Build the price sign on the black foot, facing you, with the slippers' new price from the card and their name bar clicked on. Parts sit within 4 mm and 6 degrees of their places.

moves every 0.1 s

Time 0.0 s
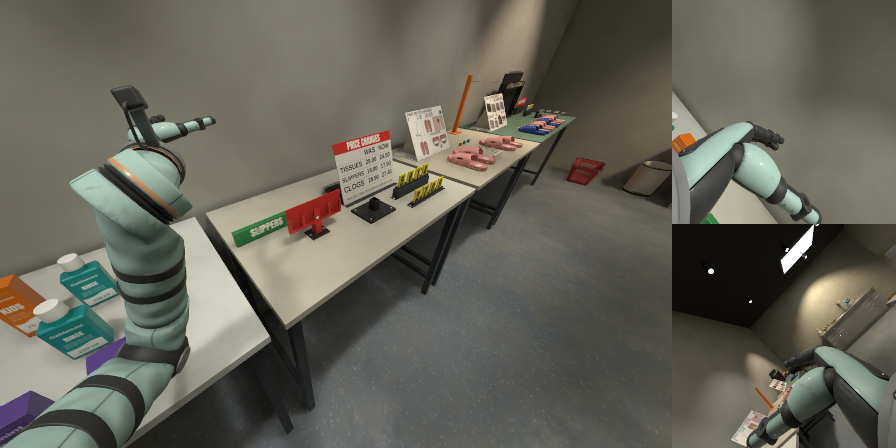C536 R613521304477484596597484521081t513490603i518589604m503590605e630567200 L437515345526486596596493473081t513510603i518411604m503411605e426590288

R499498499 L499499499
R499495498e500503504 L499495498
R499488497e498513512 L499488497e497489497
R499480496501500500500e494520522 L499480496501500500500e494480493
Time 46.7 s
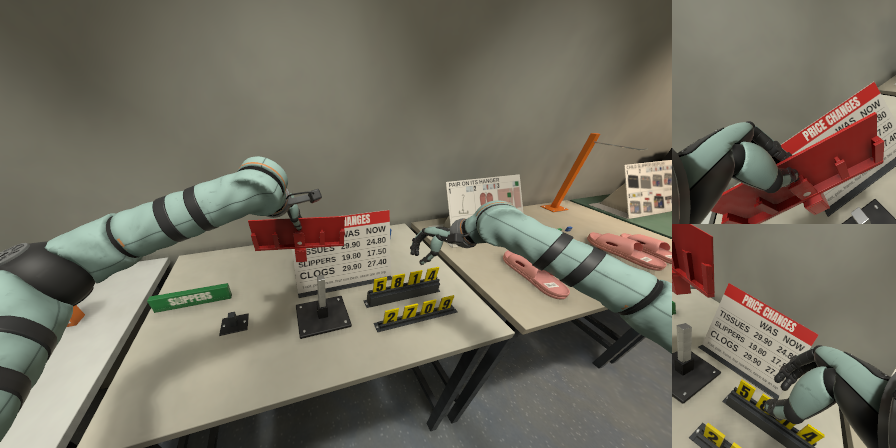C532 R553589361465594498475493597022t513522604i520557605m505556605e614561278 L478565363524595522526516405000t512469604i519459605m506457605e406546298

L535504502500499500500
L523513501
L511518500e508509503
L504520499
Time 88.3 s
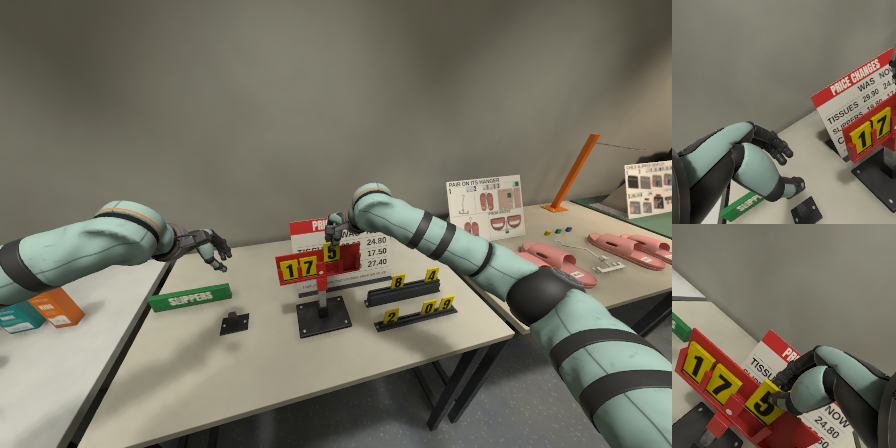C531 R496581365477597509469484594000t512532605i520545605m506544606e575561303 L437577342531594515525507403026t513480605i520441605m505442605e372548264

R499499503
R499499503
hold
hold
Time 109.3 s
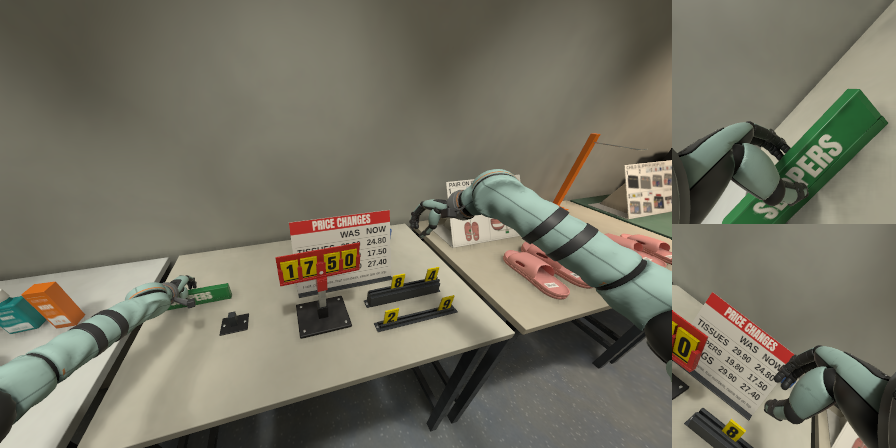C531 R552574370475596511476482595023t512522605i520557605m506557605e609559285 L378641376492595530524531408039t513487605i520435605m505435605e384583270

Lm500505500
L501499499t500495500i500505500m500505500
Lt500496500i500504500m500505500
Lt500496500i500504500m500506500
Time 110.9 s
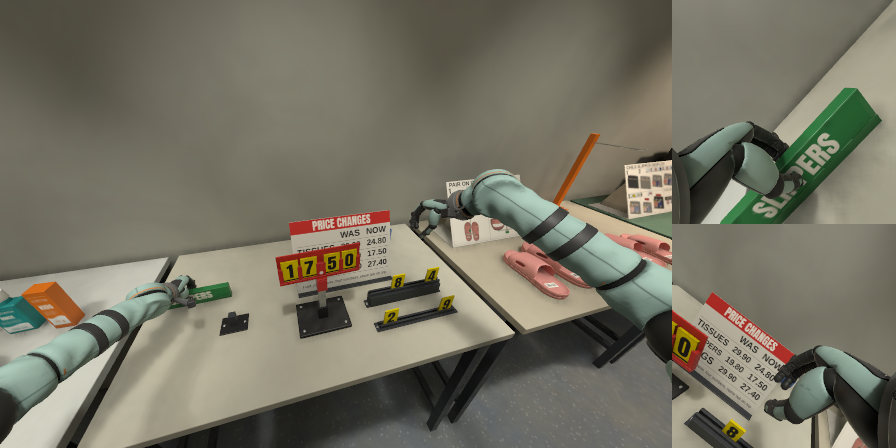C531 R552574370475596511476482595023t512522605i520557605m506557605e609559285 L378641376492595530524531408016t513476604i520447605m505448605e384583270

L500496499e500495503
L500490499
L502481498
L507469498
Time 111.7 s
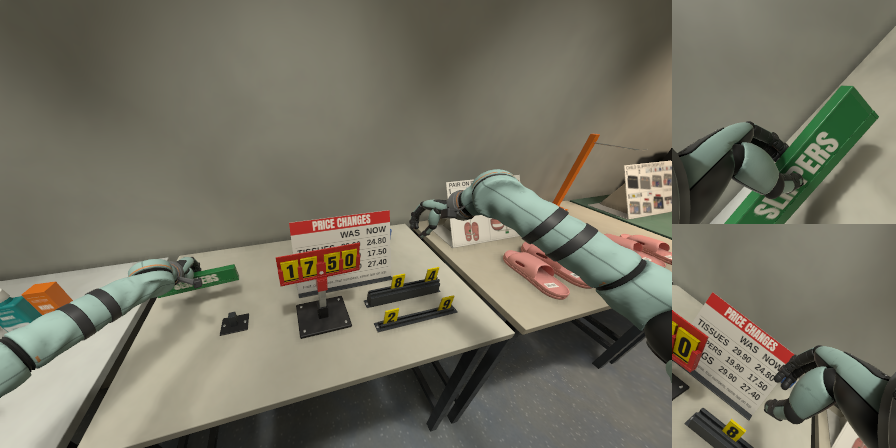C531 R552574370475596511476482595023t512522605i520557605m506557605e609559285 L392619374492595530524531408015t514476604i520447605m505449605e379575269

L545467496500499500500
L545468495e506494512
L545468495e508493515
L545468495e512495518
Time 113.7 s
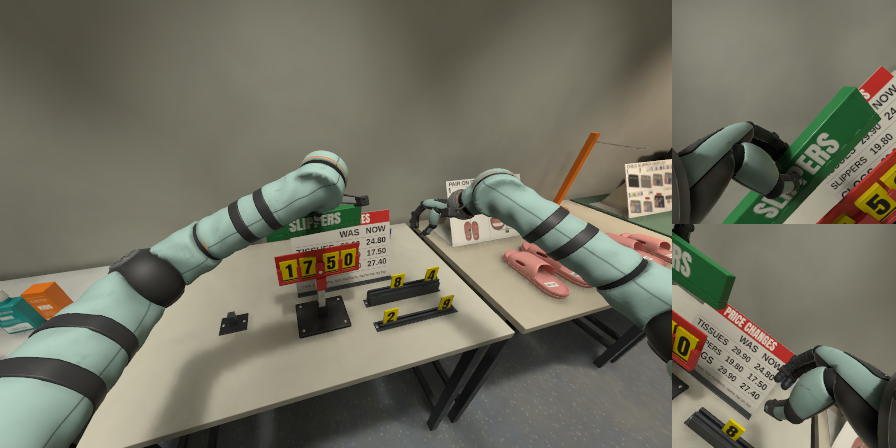C532 R552574370475596511476482595023t512522605i520557605m506557605e609559284 L487561364491596528527530408015t513476604i520447605m505448605e430554305

L507520496m500508496
L501520497
L499516498
L499509498
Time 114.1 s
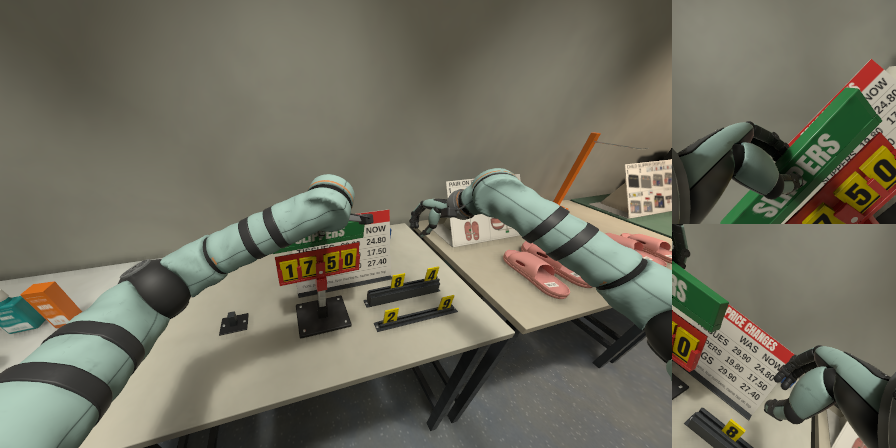C532 R552574370475596511476482595023t512522605i520557605m506557605e609559284 L488570363492596528527530408015t513476604i520448605m506449605e432559304

hold
hold
hold
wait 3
L498498498t501487497
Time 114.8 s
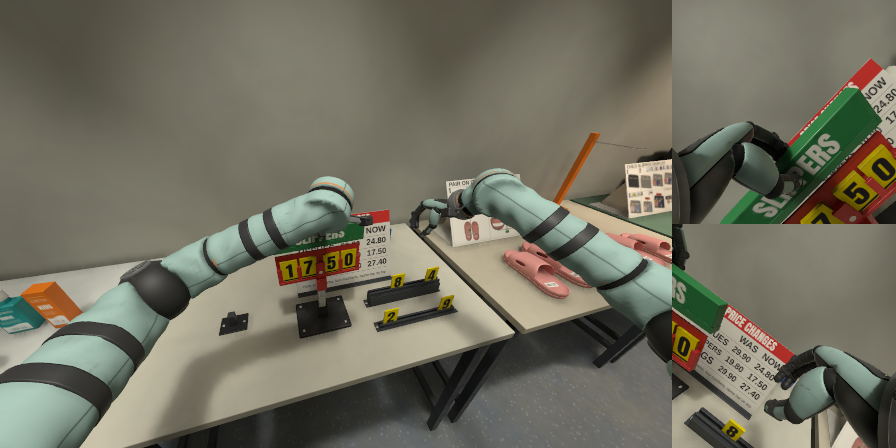C532 R552574370475596511476482595023t512522605i520557605m506557605e609559284 L488570363492596528527530408015t513476604i520448605m506449605e431560304

L497498498
hold
hold
L498501498497500499500
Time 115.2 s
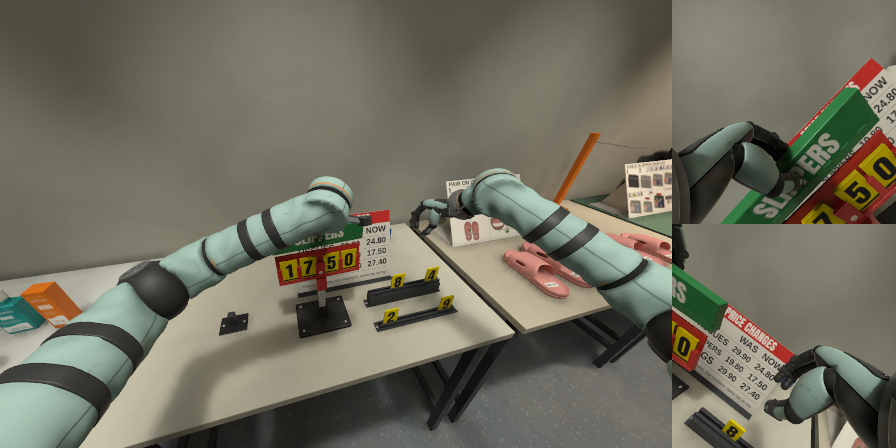C532 R552574370475596511476482595023t512522605i520557605m506557605e609559284 L488570363492595528527530408015t513476605i520448605m506449605e431560304

L498503497495501498500
L497504498495501498500
L497504498495501498500
L498504498
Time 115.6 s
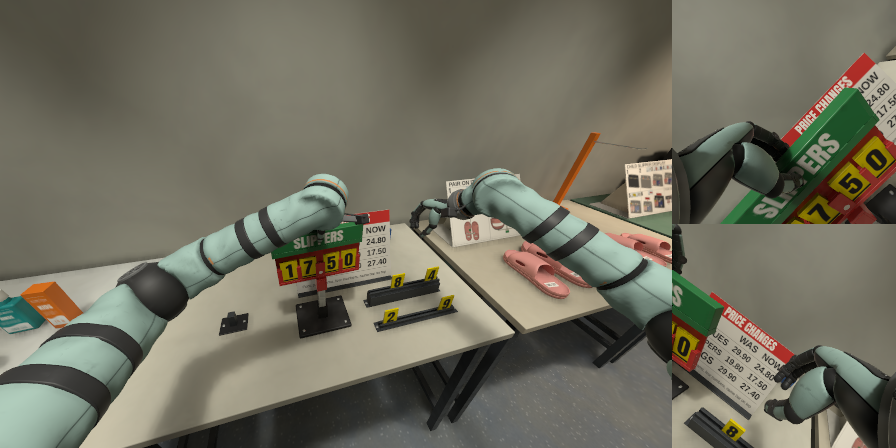C532 R552574370475596511476482595023t512522605i520557605m506557605e609559284 L487573362495598521526522406015t514476605i520448605m506449605e430561304

L498504498499500500500
L499504498499500500500
L499505498
L499506499
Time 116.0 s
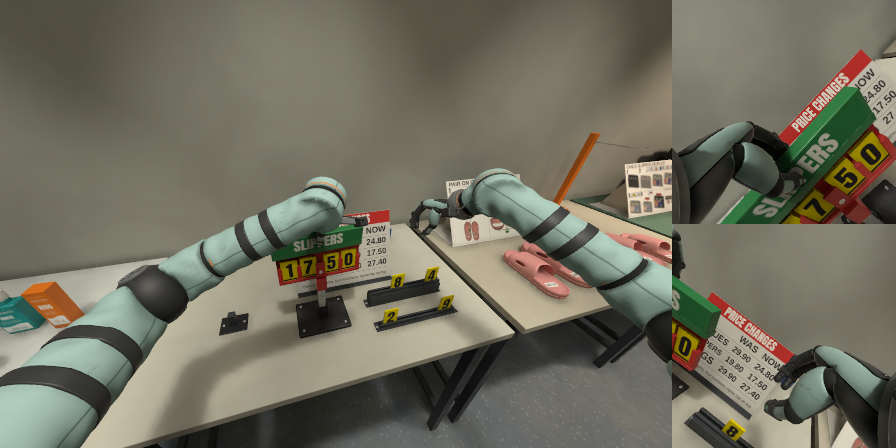C531 R552574370475596512476482595023t512522605i520557605m506557605e609559285 L487575362495598520526520406015t513476605i520448604m506449604e430562304

L499506500
hold
hold
hold
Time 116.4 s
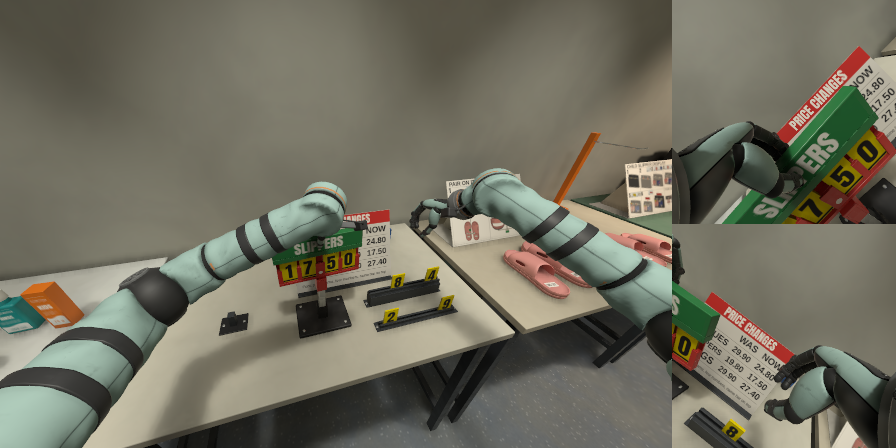C532 R552574370475596511476482595023t512522605i520557605m506557605e609559284 L487577362495598519526520406015t514476605i520448605m506449605e430563304

hold
L499499498t501483494i499505499m499509496
Lt502473489i498510497m498514493
L499500499t503467484i498513495m498517491
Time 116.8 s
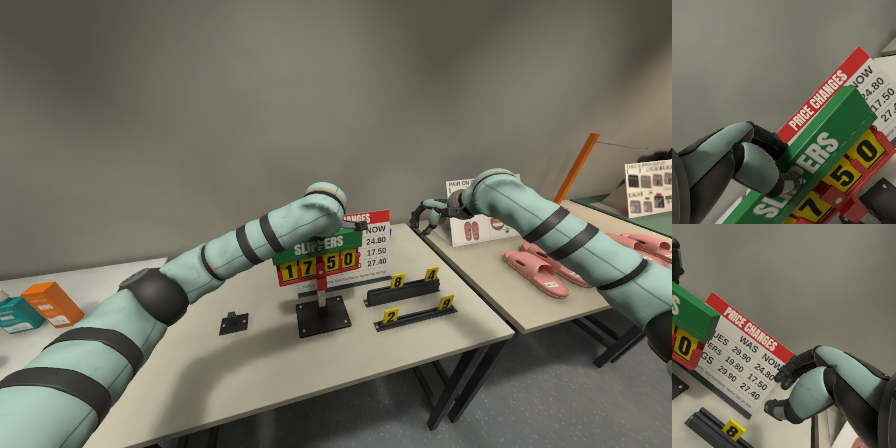C532 R552574370475596511476482595023t512522605i520557605m506557605e609559284 L487577362495598519526520406014t514475604i520448605m505449605e430563304

Lt503468485i498514495
L498502498m499518491
L498504498
L499507498
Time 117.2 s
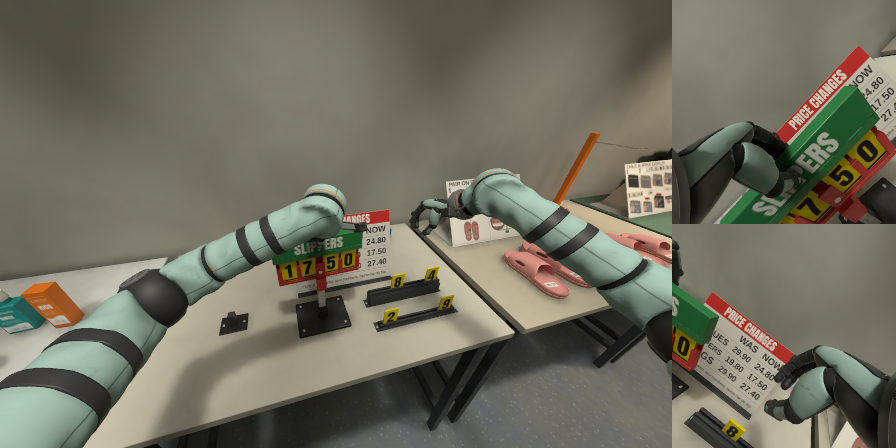C531 R552574370475596512476482595023t512522605i520557605m506557605e609559285 L487578362495598520526520406013t513474604i520448605m505448605e429563304

L499510499
L498512500
L498514501i497515494m500517492
L498514501
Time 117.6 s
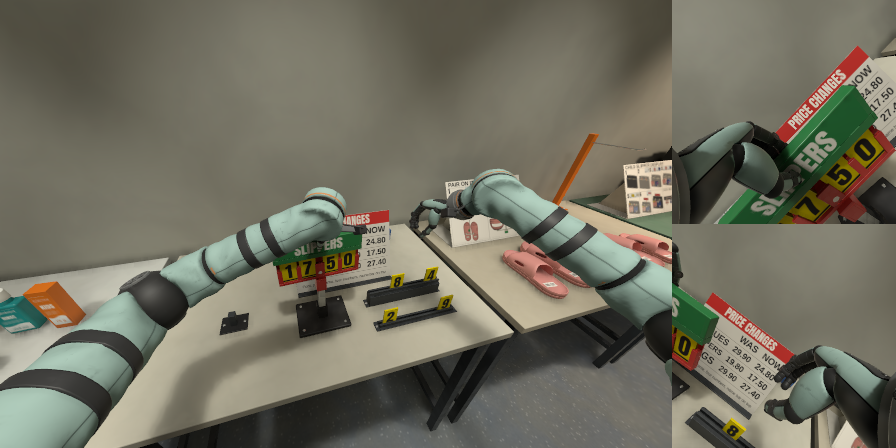C531 R552574370475596512476482595023t512522605i520557605m506557605e608559286 L487579363495598521526521406013t513473604i520447605m506448605e429564305

hold
L498509502
L499505501
L499501500
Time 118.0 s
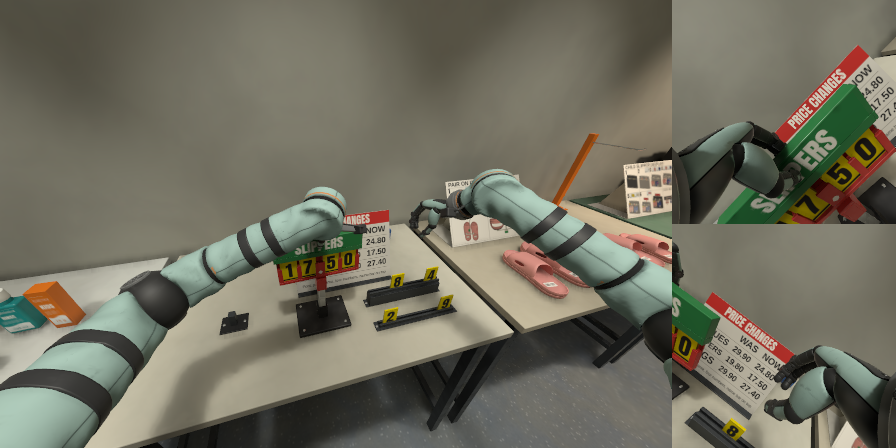C531 R552574371475596512476482595023t512522605i520557605m506557605e608559286 L487579363495598520526520406013t514472603i520446605m509446605e430564305

L498498500e499496500
L498498499e498496500
hold
L499498498
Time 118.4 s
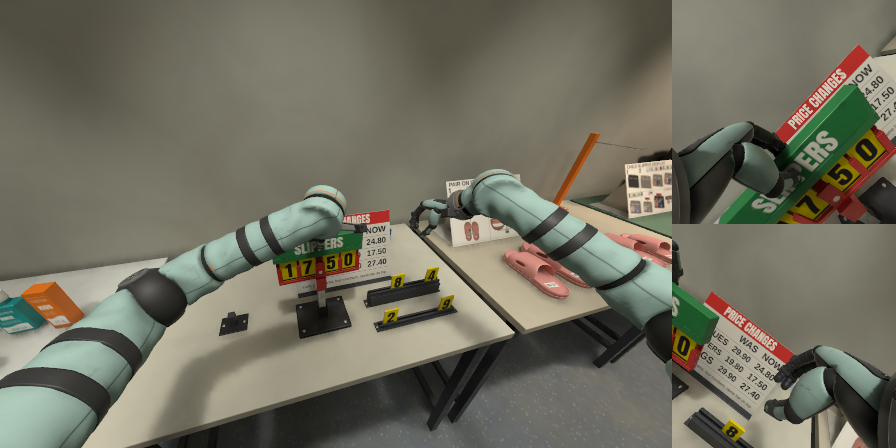C532 R552574370475596511476482595023t512522605i520557605m506557605e609559284 L487578362495598519526520406013t514472604i520446605m509447606e429563304

hold
Lt502473488i498515495m495517493
L499497498t502478491i499512496m496515494
L499495498t501482493i499510496m497513494
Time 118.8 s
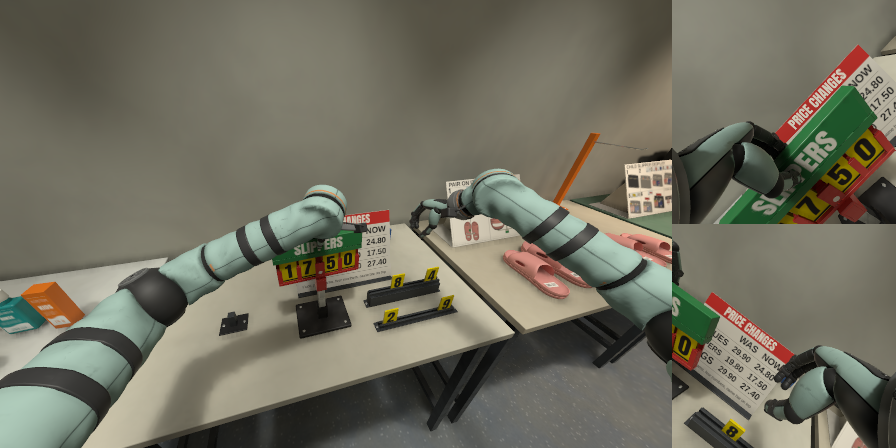C532 R552574370475596511476482595023t512522605i520557605m506557605e609559284 L487578362495598519526520406014t513473604i520446605m505447606e429563304

L499493499t501484494i499509497m500511495
L499492499t501485496i499508498m499510496
L499494498t501486496i499506498
Lt501487496m499508496
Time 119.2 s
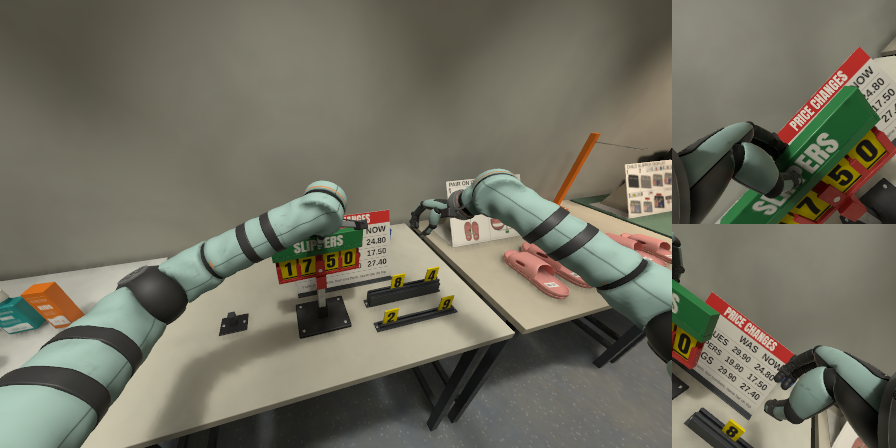C532 R552574370475596511476482595023t512522605i520557605m506557605e609559284 L487577362495598519526520406015t513475604i520447605m506447606e430562304

Lt501487496i499505498m499508497
hold
Lt501488497
Lt501489497m500508497
Li499505499
L499499498m500507497
L500501498500501501500
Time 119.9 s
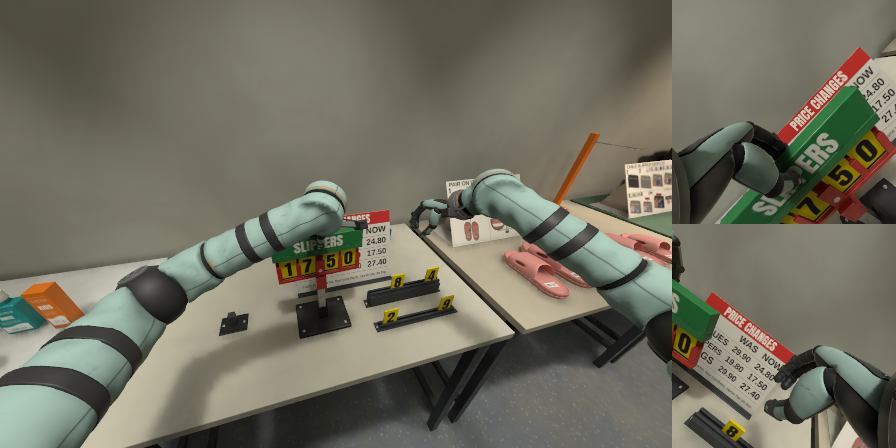C532 R552574370475596511476482595023t512522605i520557605m506557605e609559284 L487577362495598519526520406015t513475604i520447605m506447606e430562304

L500501499500502501500
L500501499
L499502498
L499503498
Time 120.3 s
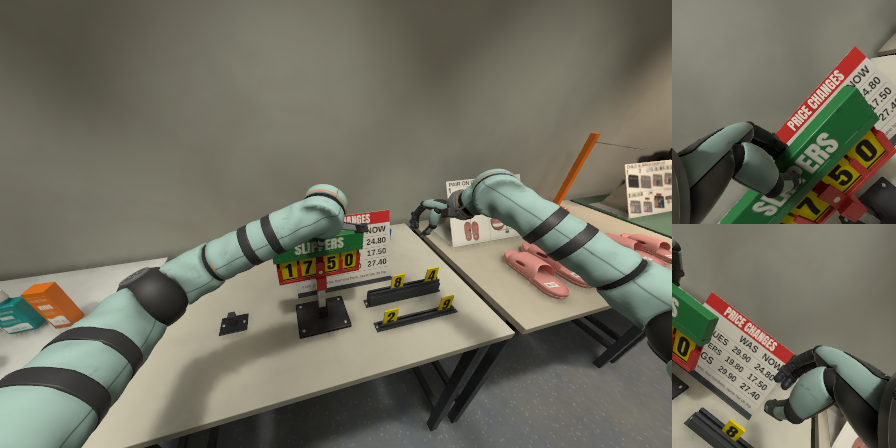C532 R552574370475596511476482595023t512522605i520557605m506557605e609559284 L488578362494598519524520405015t513475604i519447605m506447606e430563304

hold
hold
Lt500489497
hold
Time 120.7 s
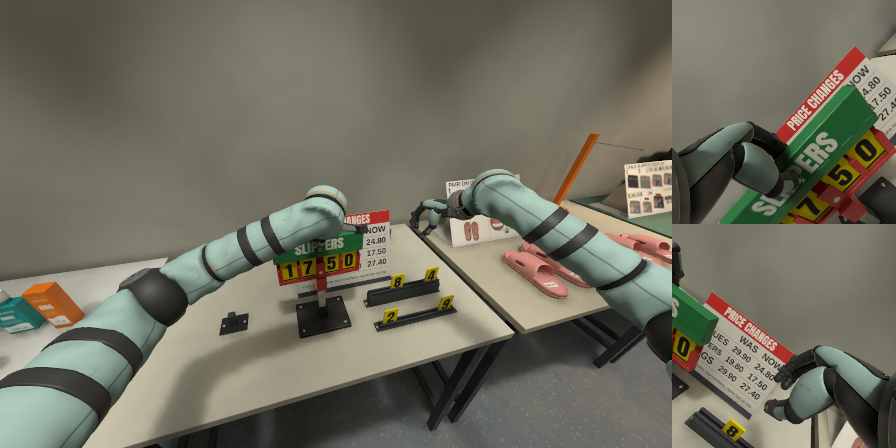C531 R552574370475596512476482595023t512522605i520557605m506557605e609559285 L488578363494598519524520405015t513475604i519447605m506447606e430563304

Lt500492498i500504499m500505498
Lt500497499i500501499m500502499
Lt500501500i500499500m500499500
Lt500501500i500499500m500499500
Lt500502500i500498500m500498500
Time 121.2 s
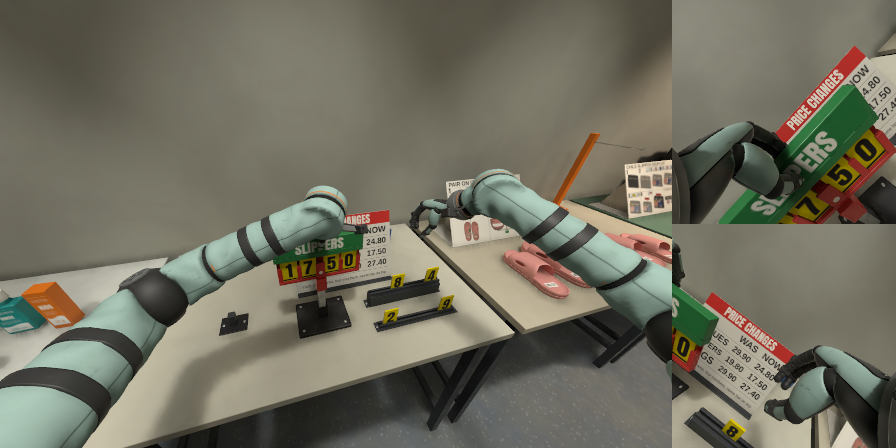C531 R552574370475596511476482595023t512522605i520557605m506557605e609559285 L488579363494598519524520405018t513476604i520445605m506446606e430563304

Lt500502500i500498500m500498500
Lt500506500i500495500m500493500
Lt500511500i500490500m499489499
Lt500509500
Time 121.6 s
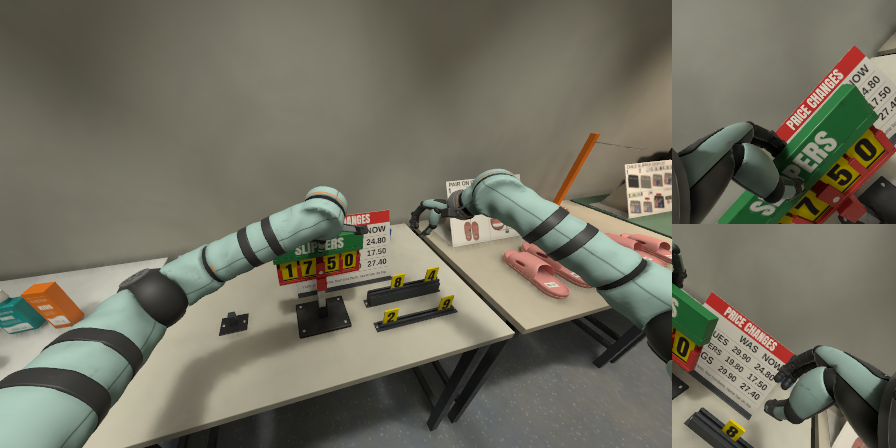C532 R552574370475596511476482595023t512522605i520557605m506557605e609559284 L488579362494598519524520405034t513484604i520438606m506437606e429563304

Lt500505500
hold
hold
L499498499
L499492498m500501500
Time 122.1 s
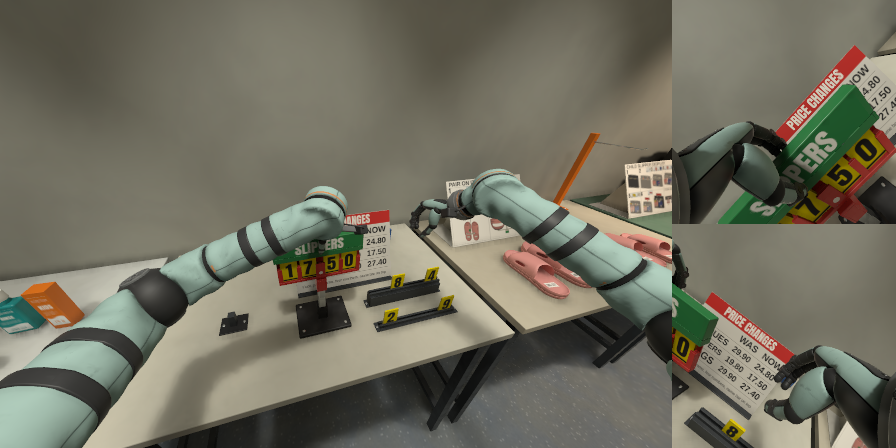C532 R552574370475596511476482595023t512522605i520557605m506557605e609559284 L488578363494598519524520405040t512487604i520434605m505434605e430563304

L499485498
L499476499
L498469498
L494468494
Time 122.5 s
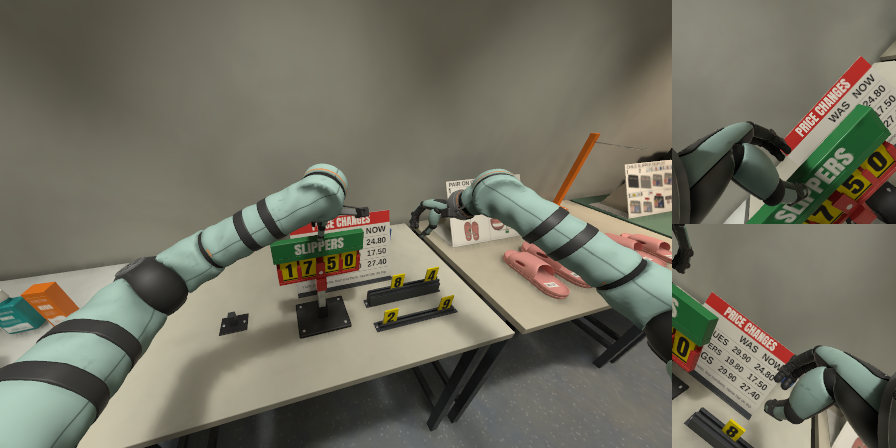C532 R552574370475596511476482595023t512522605i520557605m506557605e609559284 L487568362494598519524520405040t512487604i520434605m505435605e431558305

L489471489
L479482480
L469492471e464493493
L464497467e456484489
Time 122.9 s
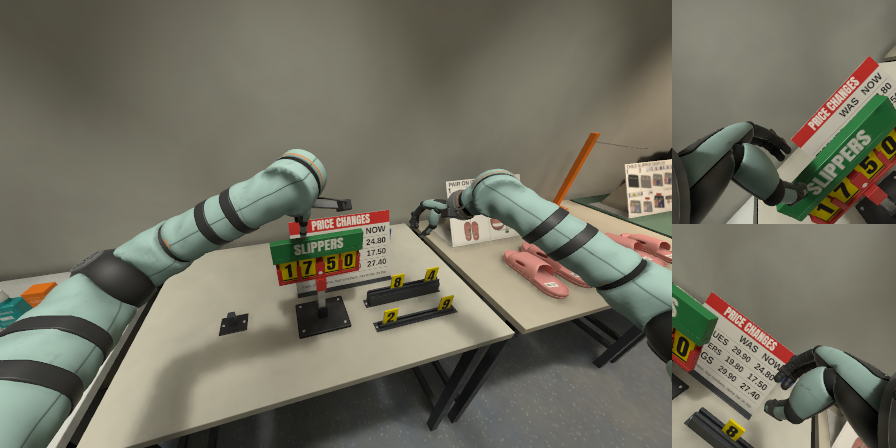C532 R552574370475596511476482595023t512522605i520557605m506557605e609559284 L477561353495598520524521405040t512487604i520434605m505435605e421553303

L463498467e455482485
L465499468e460486483
L469499470e466491483
L477499478498500501500
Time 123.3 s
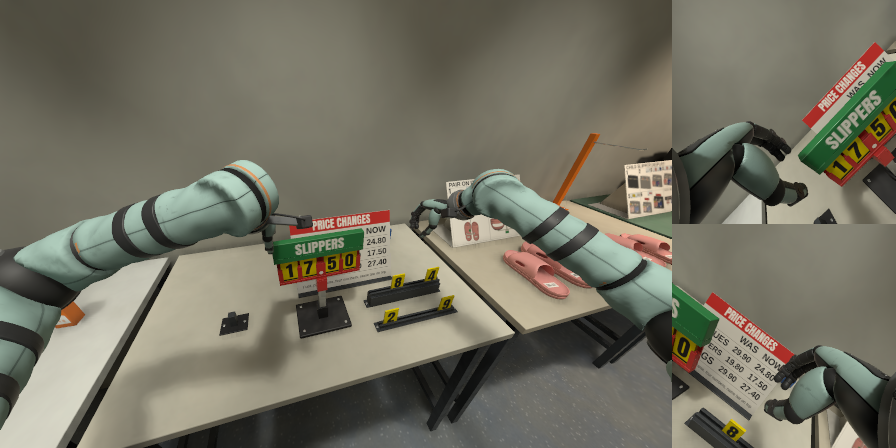C531 R552574370475596511476482595023t512522605i520557605m506557605e609559285 L463561340495598520524521405040t512487604i520434605m505435605e403547296

L486499486
L493499493
hold
hold
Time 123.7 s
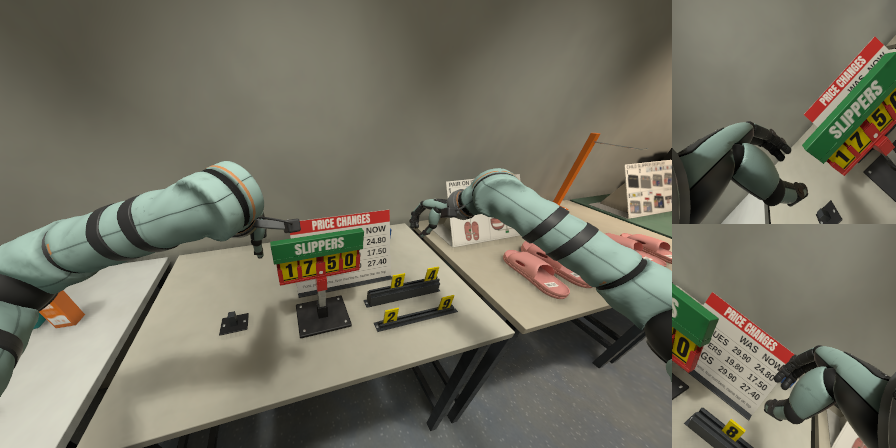C532 R552574370475596511476482595023t512522605i520557605m506557605e609559285 L461561337494598519524520405040t512487604i520434605m505435605e398545293

hold
hold
L500499498
hold
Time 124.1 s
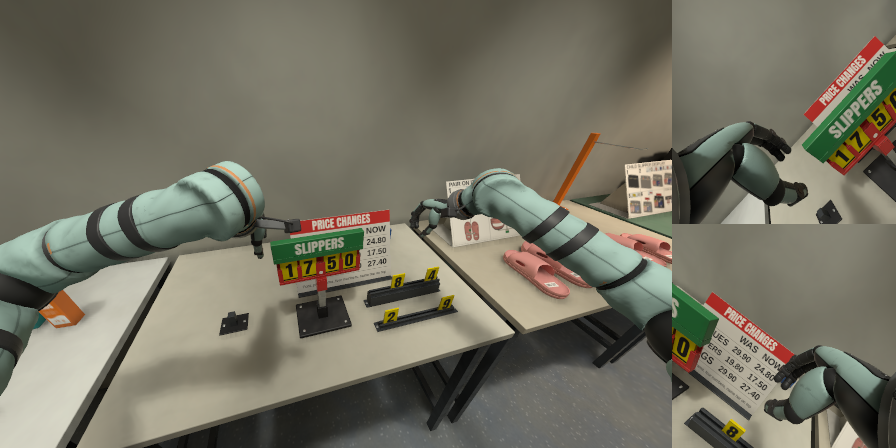C532 R552574370475596511476482595023t512522605i520557605m506557605e609559285 L461561337494598519524520405040t512487604i520434605m505435605e398545293

hold
hold
hold
hold
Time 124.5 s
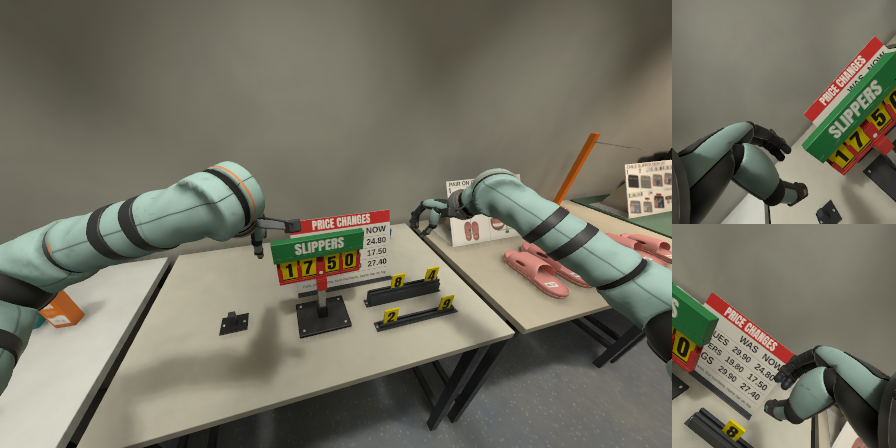C532 R552574370475596511476482595023t512522605i520557605m506557605e609559285 L461561337494598519524520405040t512487604i520434605m505435605e398545293

done
